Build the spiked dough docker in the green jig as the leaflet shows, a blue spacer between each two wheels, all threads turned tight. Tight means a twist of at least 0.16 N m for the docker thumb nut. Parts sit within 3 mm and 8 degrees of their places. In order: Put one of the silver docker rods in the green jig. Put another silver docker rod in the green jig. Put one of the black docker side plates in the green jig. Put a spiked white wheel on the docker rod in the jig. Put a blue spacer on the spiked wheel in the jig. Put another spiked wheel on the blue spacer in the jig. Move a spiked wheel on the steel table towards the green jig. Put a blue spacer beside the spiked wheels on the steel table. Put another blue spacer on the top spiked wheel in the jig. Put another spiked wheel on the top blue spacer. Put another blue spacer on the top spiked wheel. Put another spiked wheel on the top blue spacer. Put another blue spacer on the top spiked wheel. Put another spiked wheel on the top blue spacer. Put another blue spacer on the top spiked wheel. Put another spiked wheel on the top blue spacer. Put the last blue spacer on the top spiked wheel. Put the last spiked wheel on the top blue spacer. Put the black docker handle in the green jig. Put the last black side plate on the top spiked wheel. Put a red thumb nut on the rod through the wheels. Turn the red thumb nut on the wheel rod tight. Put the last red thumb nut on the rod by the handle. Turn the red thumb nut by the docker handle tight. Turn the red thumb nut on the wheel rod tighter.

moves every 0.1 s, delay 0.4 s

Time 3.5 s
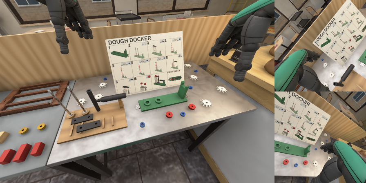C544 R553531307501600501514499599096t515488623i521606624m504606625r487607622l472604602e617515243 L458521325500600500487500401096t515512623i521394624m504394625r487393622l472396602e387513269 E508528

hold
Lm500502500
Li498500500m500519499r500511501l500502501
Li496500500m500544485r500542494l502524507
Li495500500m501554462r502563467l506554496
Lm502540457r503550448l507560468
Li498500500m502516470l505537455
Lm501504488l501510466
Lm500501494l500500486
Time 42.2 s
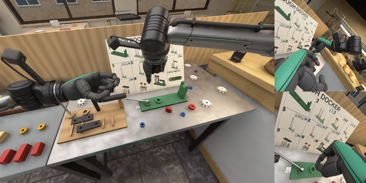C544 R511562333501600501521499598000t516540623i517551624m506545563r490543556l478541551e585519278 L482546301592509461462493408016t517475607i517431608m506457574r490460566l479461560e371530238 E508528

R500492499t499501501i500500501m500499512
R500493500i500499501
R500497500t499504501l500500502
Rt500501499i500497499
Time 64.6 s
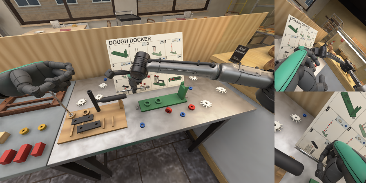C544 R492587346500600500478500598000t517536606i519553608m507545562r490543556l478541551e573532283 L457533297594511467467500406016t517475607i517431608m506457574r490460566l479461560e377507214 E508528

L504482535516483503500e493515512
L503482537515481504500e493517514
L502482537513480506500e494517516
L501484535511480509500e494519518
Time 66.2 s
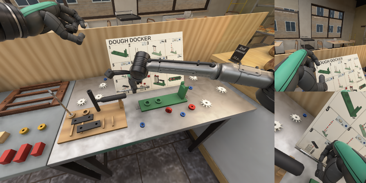C544 R492587346500600500478500598000t517536606i519553608m507545562r490543556l478541551e573532283 L458521339563568537513539409016t517475607i517431608m506457574r490460566l479461560e372531244 E508528

L500506483489503519500e507490521
L498503482490503519500e507488519
L496501481491503518500e508488516
Re500498500 L495500482492502517500e507487512
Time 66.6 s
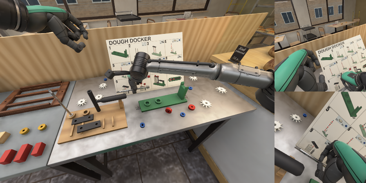C543 R492587346500600500478500598000t517536606i519553608m507545562r490543556l478541551e573532284 L458527333543587523504524403016t517475607i517431608m506457574r490460566l479461560e375530254 E508528

L494499483493502515500e507488510
L494498485494502514500e506489508
L495497488495502512500e505490507
L495497490496501509500e504491504
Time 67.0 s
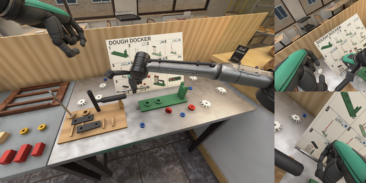C543 R492587347500600500478500598000t517536606i519553608m507545562r490543556l478541551e573532284 L455529325520598509495510401016t517475607i517431608m506457574r490460566l479461560e378525260 E508528

L496498493497501506500e503494503
L498499496498500504500e502497503
Le501497501
L500500499500500500500
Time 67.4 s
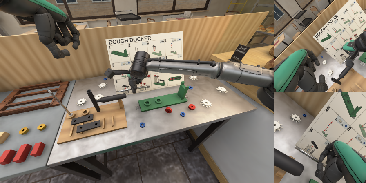C544 R492587346500600500478500598000t517536606i519553608m507545562r490543556l478541551e573531283 L452527319503600501492502400016t517475607i517431608m506457574r490460566l479461560e380520262 E508528

hold
hold
R500498499500500502500
R500498498499500503500
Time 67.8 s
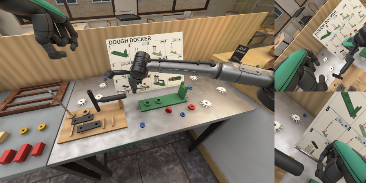C544 R492587346500600500478500598000t517536606i519553608m507545562r490543556l478541551e573531283 L451527318500600500492500400016t517475607i517431608m506457574r490460566l479461560e381519263 E508528

R501498498499500504500
R500498497499500505500
R501496496499501509500
R501494494498501513500
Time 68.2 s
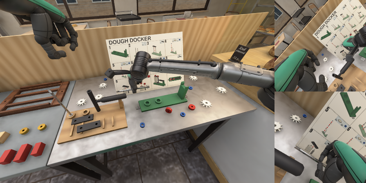C544 R492587346498600500478500598000t517536606i519553608m507545562r490543556l478541551e574532283 L451527318500600500492500400016t517475607i517431608m506457574r490460566l479461560e381519262 E508528

R502493493497501516500
R502493492496501518500
R502494492496501518500
R501494492497501518500e521511488
